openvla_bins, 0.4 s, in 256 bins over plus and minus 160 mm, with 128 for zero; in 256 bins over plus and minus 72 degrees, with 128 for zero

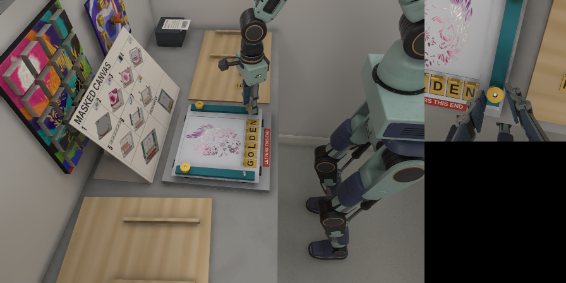R 123 -124 1009, 7 62 79, -33 -73 60, 36. Base. Camera 799, -6 -62 -78

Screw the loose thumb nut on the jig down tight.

128 128 128 122 76 62 67 128 128 128
